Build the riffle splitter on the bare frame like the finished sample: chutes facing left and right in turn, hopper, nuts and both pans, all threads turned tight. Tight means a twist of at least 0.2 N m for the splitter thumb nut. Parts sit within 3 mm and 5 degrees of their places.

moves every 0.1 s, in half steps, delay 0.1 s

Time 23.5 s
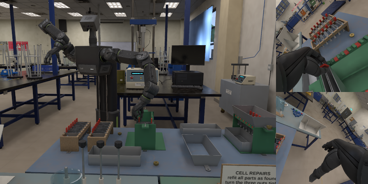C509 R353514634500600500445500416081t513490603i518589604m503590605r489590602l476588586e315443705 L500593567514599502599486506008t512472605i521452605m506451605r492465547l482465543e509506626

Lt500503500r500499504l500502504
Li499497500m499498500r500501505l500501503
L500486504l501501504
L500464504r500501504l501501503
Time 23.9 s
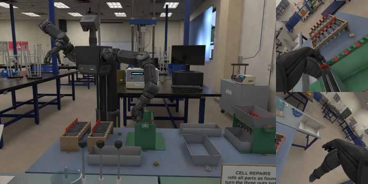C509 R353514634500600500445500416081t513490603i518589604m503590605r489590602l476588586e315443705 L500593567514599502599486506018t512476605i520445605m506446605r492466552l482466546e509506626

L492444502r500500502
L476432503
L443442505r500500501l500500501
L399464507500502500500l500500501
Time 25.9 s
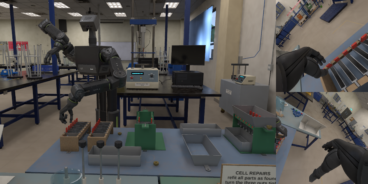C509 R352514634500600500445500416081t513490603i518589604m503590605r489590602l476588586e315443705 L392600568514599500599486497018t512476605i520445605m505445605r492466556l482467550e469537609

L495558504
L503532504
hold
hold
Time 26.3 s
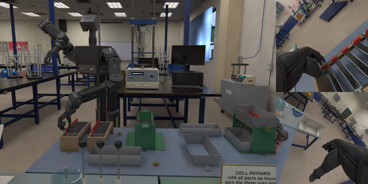C509 R353514634500600500445500416081t513490603i518589604m503590605r489590602l476588586e315443705 L390609569514599500599486497018t512476605i520445605m505445605r492466556l482467550e463542610

hold
hold
L501502503499502502500t500494500i500505500m500505500
L501504503
Lt500494500i500506500m500505500
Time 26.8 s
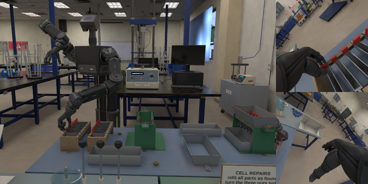C509 R353514634500600500445500416081t513490603i518589604m503590605r489590602l476588586e315443705 L391610569514599499599486496013t512473605i520448606m505448605r492466556l482467550e463542610

L501500503499500502500t500494500i500506500m500505500
Lt500495500i500506500m500505500
Lt500496500i500506500m500505500
Lt501494498i499503499m500501499
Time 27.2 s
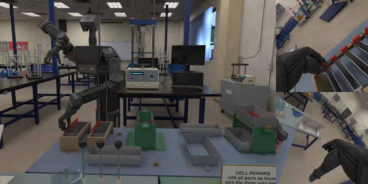C509 R353514634500600500445500416081t513490603i518589604m503590605r489590602l476588586e315443705 L391610569513599499599487496003t512469605i520453606m505453606r492466556l482467550e463542611

L501496503t502487495i499505497m500503497r500500498l500500499
L501480503t502481492i498507496m500506496l500500498
L499454502i498508495r500500497l501500498
L499412502m499507497l501500498
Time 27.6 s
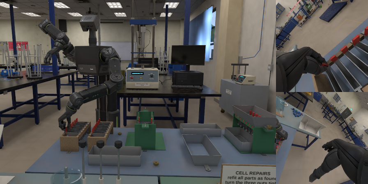C509 R353514634500600500445500416081t513490603i518589604m503590605r489590602l476588586e315443705 L391609569513599499599487496001t513467605i520453606m506453605r492466554l482467548e463542610

L502378501500498500500t502484493i498509496r500500498l501500498
L511356501500492500500r500500498l500500498e539442478
L527354496500482500500e548438483
L561378488502458501500r500500498l500500498e574438497
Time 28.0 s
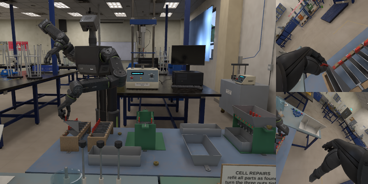C509 R353514634500600500445500416081t513490603i518589604m503590605r489590602l476588586e315443705 L391589568513599499599487499001t512467604i520453605m505453605r492467551l483467546e469535608

L595410479503432499500
L630438474503408499500r500500498l500499498
L647454472502394501500
L656462475500388500500
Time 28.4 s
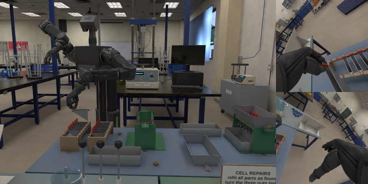C509 R353514634500600500445500416081t513490603i518589604m503590605r489590602l476588586e315443705 L408574564512599505592487538001t512467604i520453605m505453605r492467549l482467544e484525610

L658466481500388500500r499499499l500499499
L659468488500388500500
L660470493500386500500
L662474499500386500500
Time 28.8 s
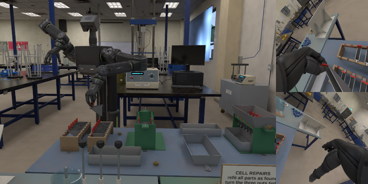C509 R353514634500600500445500416081t513490603i518589604m503590605r489590602l476588586e315443705 L435569561506599511549487586001t512467604i520453605m505453605r491466548l482466543e502512619

L664478504502386501500r500499499l500499500
L665482509503386499500
L667484515503386499500
L668486522501386498500
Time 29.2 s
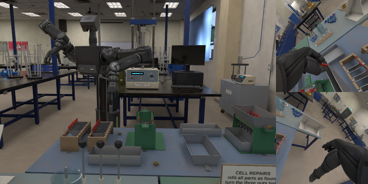C509 R353514634500600500445500416081t513490603i518589604m503590605r489590602l476588586e315444705 L463565562497599513485487598001t512467604i520453605m505453605r491465547l482465543e511496629

L667488527501388498500
L667490531501388498500e514460537
L667492536501390498500
L664496541501390498500
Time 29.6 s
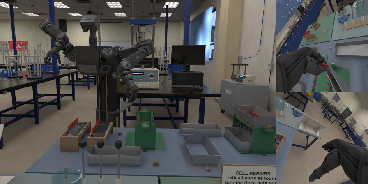C509 R353514634500600500445500416081t513490603i518589604m503590605r489590602l476588586e315444705 L491563566489599509428486568001t512467604i520453605m505453605r491465547l482465543e515485636

L658500544503396499500
L635512541502410501500
L605526534502430501500
L565540523501456498500
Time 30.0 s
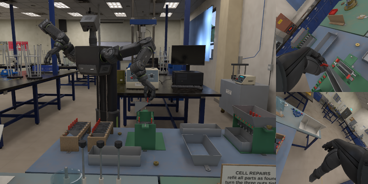C509 R353514634500600500445500416081t513490603i518589604m503590605r489590602l476588586e315443705 L516564572486599502403485518001t512467604i520453605m505453605r491465547l482465543e516481641

L532546513501478498500
L508534507
hold
L498504504
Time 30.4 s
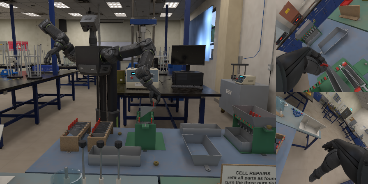C509 R353514634500600500445500416081t513490603i518589604m503590605r489590602l476588586e315444705 L522571573486599500401486503001t512467604i520453605m505453605r491465547l482465543e516484639

hold
hold
hold
L499516502504498500500
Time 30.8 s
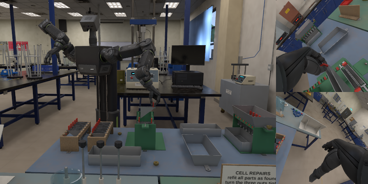C509 R353514634500600500445500416081t513490603i518589604m503590605r489590602l476588586e315443705 L522571574486599500401486503001t512467604i520453605m505453605r491465547l482465543e515484639

L496538498508498502500
L492566493508494502500
L488582489504492500500
L487582491
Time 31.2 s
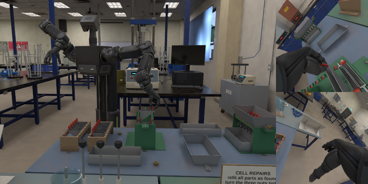C509 R353514634500600500445500416081t513490603i518589604m503590605r489590602l476588586e315443705 L522579573485599504401485501001t512467604i520453605m505453605r491465547l482465543e515488635

L489570494501498498500
L493552501500502500500
L495538504500504500500t501488496i498507498m500505498r500499500
L498522504t500496499i499502499m500502499
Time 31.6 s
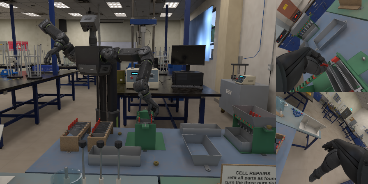C509 R353514634500600500445500416081t513490603i518589604m503590605r489590602l476588586e315443705 L520591571485599505401485499001t512467604i520453605m505453605r491465547l482465543e512498630

L498510504498504499500t500501500i500499500m500499500r500501500
Lt500501500r500501500
Lt500501500i500498500m500498500
Lt500502500i500497500m500497500
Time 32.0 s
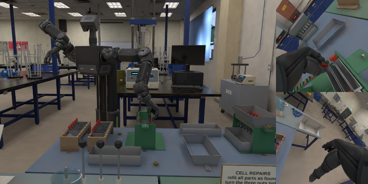C509 R353514634500600500445500416081t513490603i518589604m503590605r489590602l476588586e315443705 L520593571486599504401486501005t512470605i520452605m505452605r492465547l482465543e512499629

Lt500506499i500494500m500494500r500500501l500501501
Ll500500502
Lt501504500r500501505l500501503
L499498502r500501504l501503503
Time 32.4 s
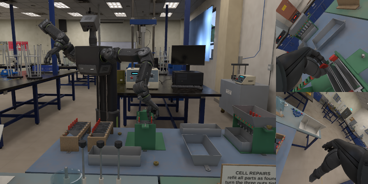C509 R353514634500600500445500416081t513490603i518589604m503590605r489590602l476588586e315443705 L520593571486599504401486502015t512475604i520446605m505446605r492465549l481465544e512499629

L499488502l501502504
L499468502r500500502
L495446502500504500500l500500502
L487432500500512500500r500500502
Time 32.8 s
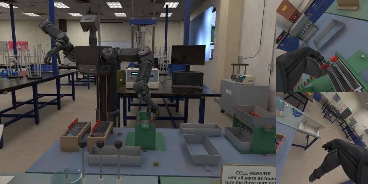C509 R353514634500600500445500416081t513490603i518589604m503590605r489590602l476588586e315443705 L520590571486599504401486502017t513476605i520446605m505446605r492466553l482467548e512498630

L465438488499532502500r500500502l500500501
L437460478499560502500l500500501
L409484467499586502500
L391498462499604502500
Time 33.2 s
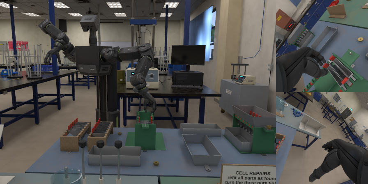C509 R353514634500600500445500416081t513490603i518589604m503590605r489590602l476588586e315443705 L513582569487599507404485524017t513476605i520446605m505446605r492466555l482467550e513493632

L383504464499612502500
L380506470499616502500
L379508476499618502500
L378510482498618504500
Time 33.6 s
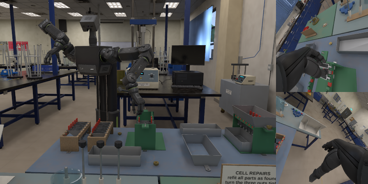C509 R353514634500600500445500416081t513490603i518589604m503590605r489590602l476588586e315443705 L494582562493599514438485577017t513476605i520446605m505446605r492466555l482467550e513494631

L380512487498618504500
L379514492498616504500
L381518497498616504500
L383520503498616504500
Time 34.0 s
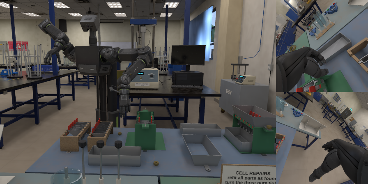C509 R353514634500600500445500416081t513490603i518589604m503590605r489590602l476588586e315443705 L474585559503599516502484599017t513476605i520446605m505446605r492466555l482467550e512498629

L384522508498618504500
L385524515498618504500
L386526522500618504500
L386530527501616503500e451568460
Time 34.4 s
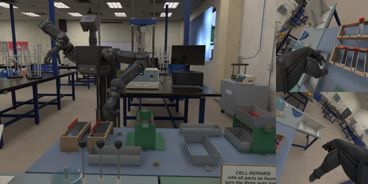C509 R353514634500600500445500416081t513490603i518589604m503590605r489590602l476588586e315443705 L455589560511599511565485575017t513476605i520446605m505446605r492466555l482467550e508506625

L390532532501614503500
L394534536501610503500
L413546535501592503500
L440568527499566502500
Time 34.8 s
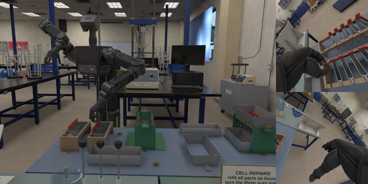C509 R353514634500600500445500416081t513490603i518589604m503590605r489590602l476588586e315443705 L437595565515599503597485519017t513476605i520446605m505446605r492466555l482467550e499518618

L468578517499538502500
L486574509
L497552505
L500528504
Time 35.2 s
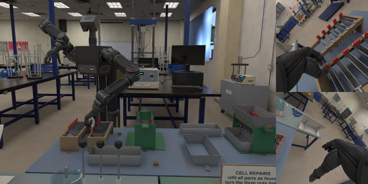C509 R353514634500600500445500416081t513490603i518589604m503590605r489590602l476588586e315443705 L431607567514599500599486496017t513476605i520446605m505446605r492466555l482467550e491528615

hold
hold
hold
L500498500t500497500i500503500m500502500
L498500499t500495500i500505500m500504500
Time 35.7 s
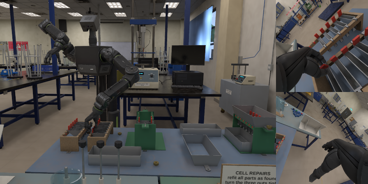C509 R353514634500600500445500416081t513490603i518589604m503590605r489590602l476588586e315443705 L431610567514599500599486496017t513476605i520446605m505446605r492466555l482467550e489530615

Lt500495500i500506500m500504500
L499500502t500495500i500506500m500505500
Lt500495500i500506500m500505500
Lt500495500i500506500m500505500
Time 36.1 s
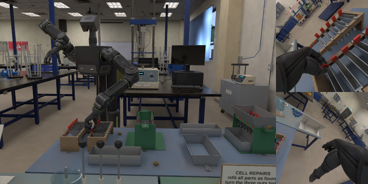C509 R353514634500600500445500416081t513490603i518589604m503590605r489590602l476588586e315443705 L430610567514599500599486497007t513471605i520452606m505450605r492466555l482467550e489530615

Lt500500499i500501499m500505500
L501496503t500495498i499504498m500501499
L501478503t501488496i498506498m500503498r500500499l500500499
L499452502t502481493i498508497m500505496r500500497l501500498
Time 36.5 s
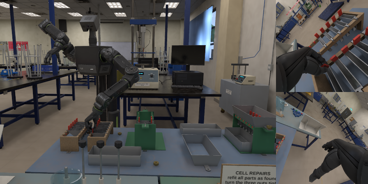C509 R353514634500600500445500416081t513490603i518589604m503590605r489590602l476588586e315443705 L431610567514599500599486497004t513471605i520455606m505454606r492466555l482467550e489530615

L499408502t502481493i497510496m499507496
L500370504l501499498
L508348507500500496500r500500498l501500498
L522350510499500488500r500500498l500500498
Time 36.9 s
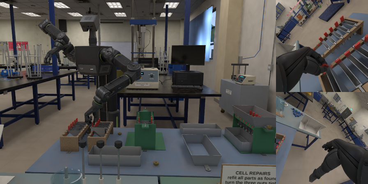C509 R353514634500600500445500416081t513490603i518589604m503590605r489590602l476588586e315443705 L430598567514599499599486497001t512468604i520455606m505454605r492466552l483467548e493524615

L556378514500500475500
L593410521500500462500r500500498l500500498
L629436526499500459500
L649450530499500461500
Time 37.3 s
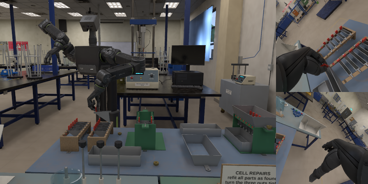C509 R353514634500600500445500416081t513490603i518589604m503590605r489590602l476588586e315443705 L439576569525597499597475497001t512468604i519455606m505454605r492467550l482467545e501513618

L662460533r500499498l500499499
L668466534500500491500
L673474534501500510500e553406583
L673480534503500524500e544424583
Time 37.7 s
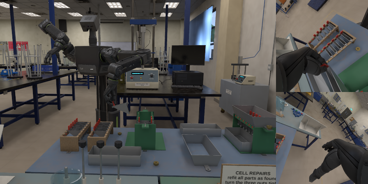C509 R353514634500600500445500416081t513490603i518589604m503590605r489590602l476588586e315443705 L465569573540592498592460497001t512468604i519455606m505454605r492466548l482466544e511498628

L659488529502500538500
L639498525501500541500
L595516517501500532500r499499499l500499499
L553530511501500519500
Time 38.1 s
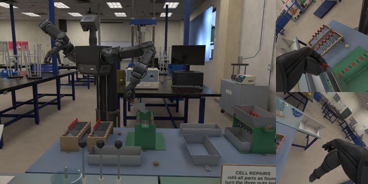C509 R353514634500600500445500416081t513490603i518589604m503590605r489590602l476588586e315443705 L492567578523597499597477497001t512468604i519455606m505454605r492466548l482466544e517488641

L520526506501500507500
hold
L498502504
hold
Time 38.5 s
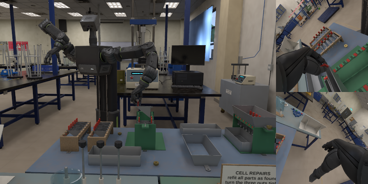C509 R353514634500600500445500416081t513490603i518589604m503590605r489590602l476588586e315443705 L499571579514599500599486497001t512468604i519455606m505454605r491465547l482465543e518489641

hold
hold
L500518500504496500500
L499538497506492501500
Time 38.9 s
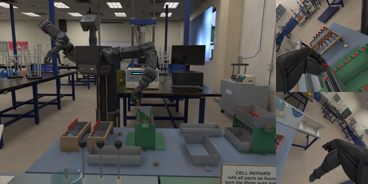C509 R353514634500600500445500416081t513490603i518589604m503590605r489590602l476588586e315443705 L499571580514599499599486497001t512468604i519455606m505454605r491465547l482465543e518489641

L502564492507494499500
L509578487504500500500
L510580490503500499500
L510568494
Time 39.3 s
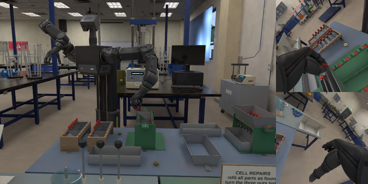C509 R353514634500600500445500416081t513490603i518589604m503590605r489590602l476588586e315443705 L499580578514599504599486499001t512468604i519455606m505454605r491465547l482465543e516495636

L506552501
L504536502498496499500t502487495i499507497m500505498r500499500
L500522504t501495498i500502499m500502499
L498510504500496500500t500501500i500499500m500499500r500501500
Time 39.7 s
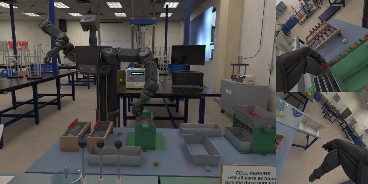C509 R353514634500600500445500416081t513490603i518589604m503590605r489590602l476588586e315443705 L501591577514599505599486500001t512468604i520455606m505454605r491465547l482465543e513500631

Lt500501500m500499500r500501500
L501500503500498500500t500501500i500498500m500498500
Lt500502500i500498500m500497500
Lt500505500i499493500m500494500r500500501l500500501
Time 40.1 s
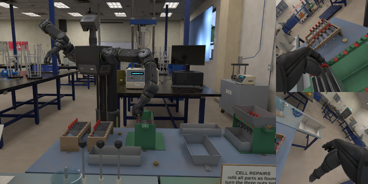C509 R353514634500600500445500416081t513490603i518589604m503590605r489590602l476588586e315443705 L501593577513599505599487501005t512471605i520453606m505452605r491465547l482465543e512501630

Lt500505500i500493500m500494500r500500503l501502502
Lt501504500r500501503l500502504
Lr500501505l500501503
L498486504
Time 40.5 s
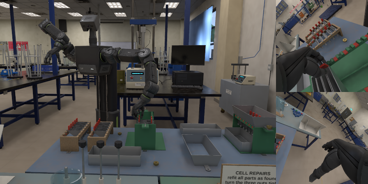C509 R353514634500600500445500416081t513490603i518589604m503590605r489590602l476588586e315443705 L501593577513599505599486502017t512475605i520446606m505446605r491466550l482467545e512501630

L498466504r500500503l501500501
L489446503l501500501
L476434503r500500502l500500501
L441442504l500500501
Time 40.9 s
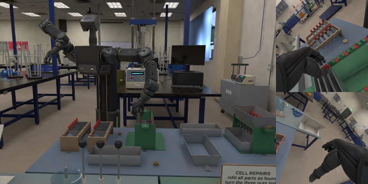C509 R353514634500600500445500416081t513490603i518589604m503590605r489590602l476588586e315443705 L501589577514599505599486502018t513476605i520445606m505445605r492466554l482467547e514499632

L398464504498502499500l500500501
L358488506r500500501l500500501
L336502505497502501500l500500501
L326508506l501500501
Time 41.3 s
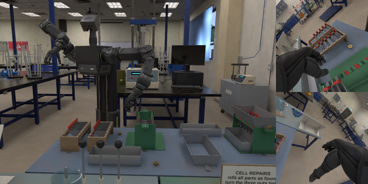C509 R353514634500600500445500416081t513490603i518589604m503590605r489590602l476588586e315443705 L486582577515599504599485501018t513476605i520445606m505445605r492466555l482467549e515496634

L323510507496502503500
L323514509496504503500
L323516509
L323520509
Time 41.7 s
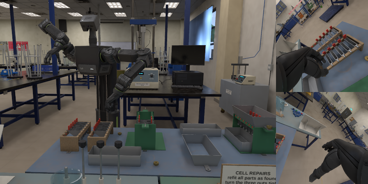C509 R353514634500600500445500416081t513490603i518589604m503590605r489590602l476588586e315443705 L457584577514599503599486500018t513476605i520445606m505445605r492466556l482467549e510502627

L323524507497502501500
L323528507497502501500
L323532507497502501500e395568434
L328534507497502501500
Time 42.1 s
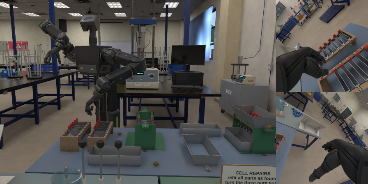C509 R353514634500600500445500416081t513490603i518589604m503590605r489590602l476588586e315443705 L427588578514599501599486498018t513476605i520445606m505445605r492466556l482467549e498514616

L334538508496502500500
L359552508
L399576507497502501500
L443586505
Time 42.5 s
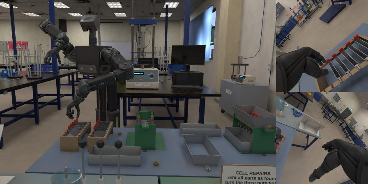C509 R353514634500600500445500416081t513490603i518589604m503590605r489590602l476588586e315443705 L398595578514599500599486497018t513476605i520445606m505445605r492466556l482467549e478525607

L476580503
L496558503
L502532501
hold
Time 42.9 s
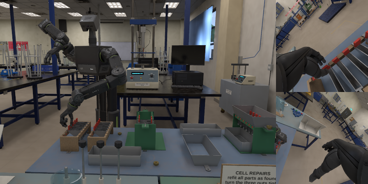C509 R353514634500600500445500416081t513490603i518589604m503590605r489590602l476588586e315443705 L391608579514599500599486496018t513476605i520445606m505445605r492466556l482467549e469533607

L501502503
hold
hold
L501500503t500497500i500505500m501502501
L501502503t500495500i500507500m501504501
